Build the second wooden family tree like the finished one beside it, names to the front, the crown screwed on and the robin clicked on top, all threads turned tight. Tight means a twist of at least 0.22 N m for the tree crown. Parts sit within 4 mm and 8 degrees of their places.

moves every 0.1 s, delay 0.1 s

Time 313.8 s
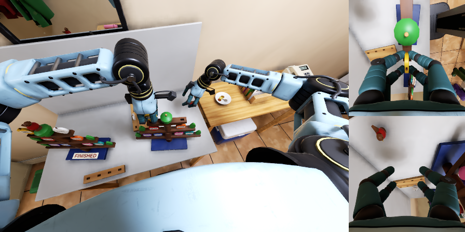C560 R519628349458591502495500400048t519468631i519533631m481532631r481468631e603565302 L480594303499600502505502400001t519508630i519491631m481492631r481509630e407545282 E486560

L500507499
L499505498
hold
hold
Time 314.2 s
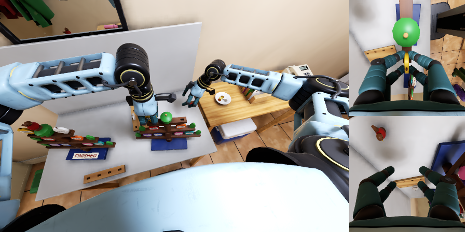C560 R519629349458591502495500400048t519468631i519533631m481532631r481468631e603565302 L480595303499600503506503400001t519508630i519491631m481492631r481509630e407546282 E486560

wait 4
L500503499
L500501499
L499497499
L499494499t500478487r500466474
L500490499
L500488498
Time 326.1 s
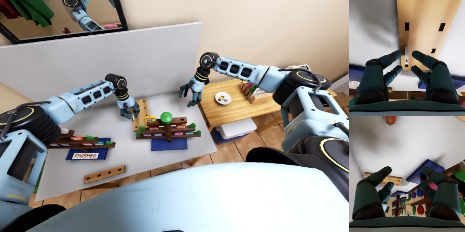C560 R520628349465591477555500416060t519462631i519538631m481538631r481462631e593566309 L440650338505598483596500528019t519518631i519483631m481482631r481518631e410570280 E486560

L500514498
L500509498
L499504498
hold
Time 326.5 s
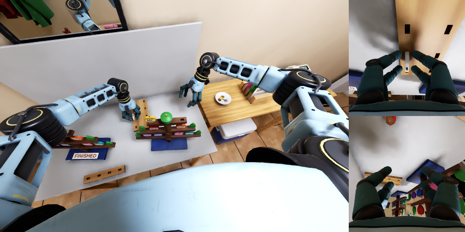C560 R520628349465591477555500416060t519462631i519538631m481538631r481462631e593566309 L440655338505598483596500528019t519518631i519483631m481482631r481518631e412572280 E486560

hold
Lt500496500i500505500m500505500r500496500
hold
Lt500496500i500505500m500505500r500496500
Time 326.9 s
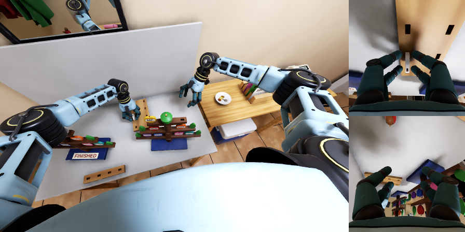C560 R520628349465591477555500416060t519462631i519538631m481538631r481462631e593566309 L440655338505599483596500528013t519515631i519486631m481485631r481515631e412572280 E486560

Lt500496500i500505500m500505500r500496500
Lt500496500i500505500m500505500r500496500
Lt500496500i500505500m500505500r500496500
Lt500501500i500501500m500502500r500498500
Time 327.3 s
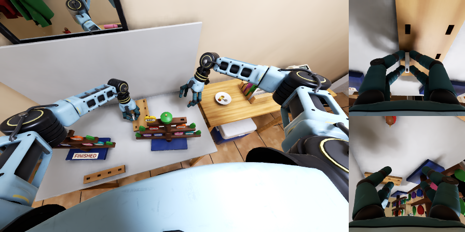C560 R520628349465591477555500416060t519462631i519538631m481538631r481462631e593566309 L440655338505599484596500528005t519511631i519490632m481490631r481512631e412572280 E486560

Lt500491496i500515493m500514493r500486494
Lt500481490i500528483m500528483r500472484
Lt500475485i500536473m500536473r500464474
L500499499
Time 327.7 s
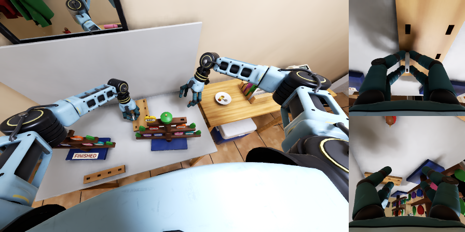C560 R520628349465591477555500416060t519462631i519538631m481538631r481462631e593566309 L440655338505599483596500528001t519509630i519492631m481492630r481510630e412572280 E486560

L500496499
L500492499
L500486498
L500482498
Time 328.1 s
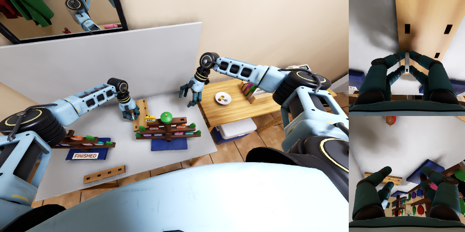C560 R520628349465591477555500416060t519462631i519538631m481538631r481462631e593566309 L440653338505599484596500528001t519509630i519492630m481492630r481509630e411571280 E486560

L500482499
L500486499
hold
hold
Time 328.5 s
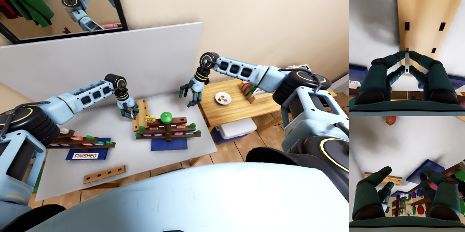C560 R520628349465591477555500416060t519462631i519538631m481538631r481462631e593566309 L440648338505599484596500528001t519509630i519492630m481492630r481509630e409569279 E486560

hold
hold
L504494498500503500500
L509488499500507500500
L517479499500514500500
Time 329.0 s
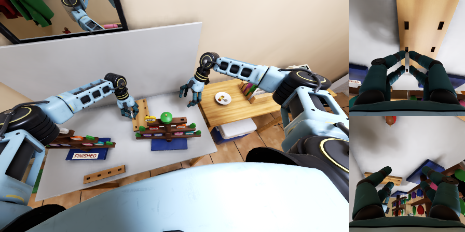C560 R520628349465591477555500416060t519462631i519538631m481538631r481462631e594566309 L441646338504599483597500525001t519509630i519492630m481492630r481509630e409568280 E486560

L524471499500520500500
L532462498499525500500
L538456498499529500500
L542453497499529500500
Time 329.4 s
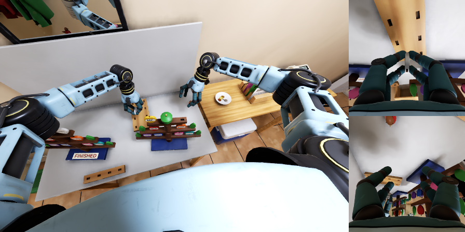C560 R520628349465591477555500416060t519462631i519538631m481538631r481462631e593566309 L452634338499598482600500496001t519509630i519492630m481492630r481509630e413563283 E486560

L544453496499527500500
L545454493499523500500
L546456490499521500500
R499499498 L547459486499521500500
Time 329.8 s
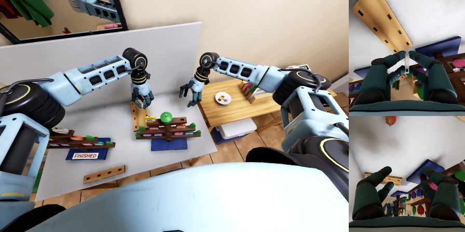C560 R520629349465591477555500416060t519462631i519538631m481538631r481462631e593566309 L468617336493598483594500465001t519509630i519492630m481492630r481509630e421555288 E486560

L548461483500524500500
L549463480500528499500
L549464478500532499500
L548465475500534499500
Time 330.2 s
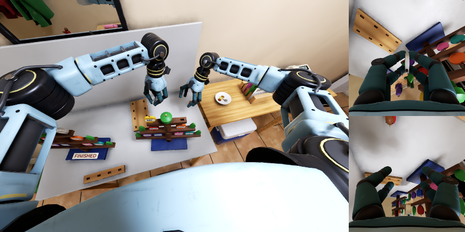C560 R520628349465591477555500416060t519462631i519538631m481538631r481462631e593566309 L486603330488598486576500435001t519509630i519492630m481492630r481509630e431549291 E486560

L547466473501535499500t500478487
L543469468501536499500e527477501
L539473463501536499500e522471498
L531480459500532500500
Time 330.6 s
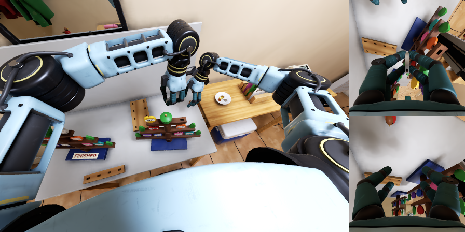C560 R519629349465591477555500416060t519462631i519538631m481538631r481462631e593566309 L502592319484599494540501408001t519509630i519492630m481492630r481509630e441540291 E486560

L524487459500528500500e513481497
L516494466499521500500e509485497
L510500474499515500500e507490498
L505504485499508500500
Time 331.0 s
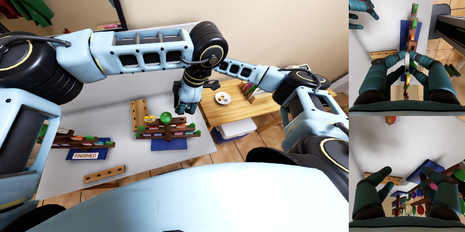C560 R519628349465591477555500416060t519462631i519538631m481538631r481462631e593566309 L509589307482598499512501401001t519509630i519492630m481492630r481509630e444534291 E486560

L501506492500504500500
L500505497500501500500
hold
hold
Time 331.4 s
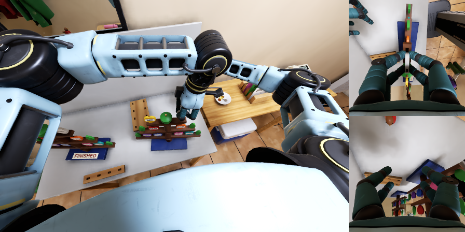C560 R519628349465591477555500416060t519462631i519538631m481538631r481462631e593566309 L510591306482598499508501400001t519509630i519492630m481492630r481509630e445534290 E486560

hold
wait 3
L498502498
L498504498499499501500
L498508498499498502500
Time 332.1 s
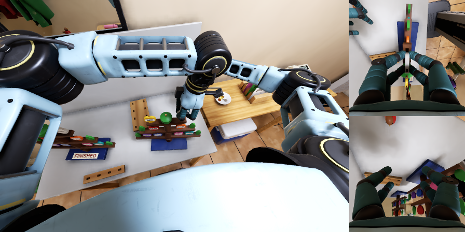C560 R519628349465591477555500416060t519462631i519538631m481538631r481462631e593566309 L510591305482598499509500400001t519509630i519492630m481492630r481509630e445535291 E486560

L499510499
L499511499
L499510499
L499507498
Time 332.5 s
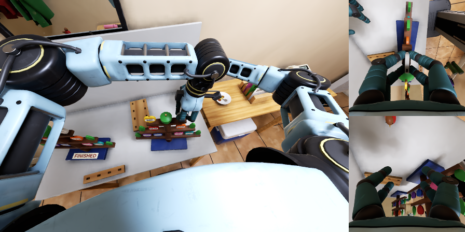C560 R519628349465591477555500416060t519462631i519538631m481538631r481462631e593566309 L510595305480598498510500401001t519509630i519492630m481492630r481509630e446536291 E486560

L499505498
hold
hold
hold
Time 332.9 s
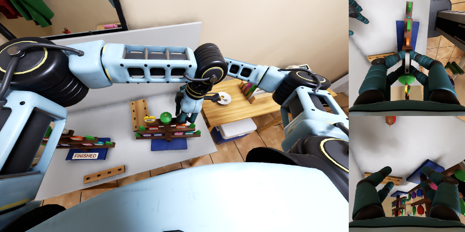C560 R519628349465591477555500416060t519462631i519538631m481538631r481462631e593566309 L510597305480598498510500401001t519509630i519492630m481492630r481509630e446537291 E486560

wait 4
R500502502501501498500t500510500i500490500m500490500r500505500 L499501498
R501505505503502496500 L499502498
R503511510505503492500t500505500i500495500m500495500r500505500 L499503498
R504516514507504489500t500503500i500496500m500496500r500505500 L499503498t500483491i500528482m500528482r500472482
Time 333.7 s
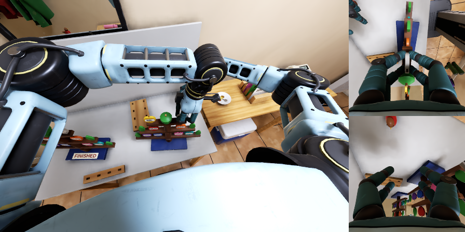C560 R520630351467592479554500416044t519470631i519530631m481531632r481466631e592566309 L510597305480598498510500401001t519509630i519492630m481492630r481509630e446537291 E486560

R505523519509506485500r500505500 Lt500494497i500510495m500510495r500490495
R506527523510507482500r500501500 Lt500501500i500499500m500499500r500501500
R507529523510506482500t500505499i500493498m500492498r500506499 Lt500503500i500497500m500497500r500503500
R506529521509505484500t500501500i500499500m500499500r500503500 Lt500505500i500496500m500496500r500505500
